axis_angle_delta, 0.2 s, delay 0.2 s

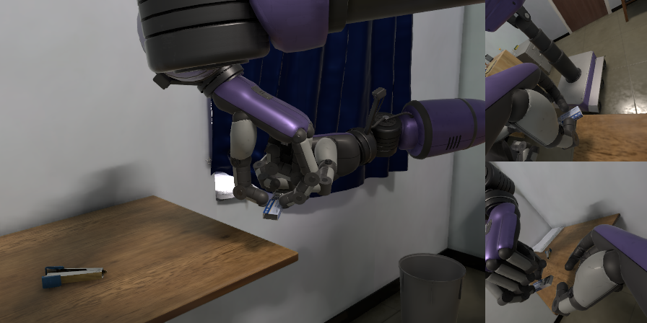R 650 410 841, -54 79 -29, 83 56 -1, 19, tips 29 50 195, 30 114 198, 11 76 130, -17 70 115, -37 68 104. L 582 495 844, 0 -2 -100, 78 62 -1, 7, tips 30 -58 195, 31 -104 198, 11 -79 110, -17 -75 98, -39 -73 89. Camera -122 1027 1152, 81 -53 -25, -56 -83 -3

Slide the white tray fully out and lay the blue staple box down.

right position: 3.1 -2.5 2.3; rotation: -0.63 -0.45 0.63 0.1; gripper: 1.9; thumb: 0.0 0.0 0.0; index: 0.0 0.0 0.0; middle: 0.0 0.0 0.0; ring: 0.0 0.0 0.0; little: 0.0 0.1 0.0
left position: 1.4 3.8 -1.7; rotation: 0.16 0.62 0.77 4.3; gripper: 0.0; thumb: 0.1 -0.8 -0.3; index: 0.1 0.7 -0.3; middle: 0.0 0.1 0.0; ring: 0.0 0.0 0.0; little: 0.1 0.1 0.0
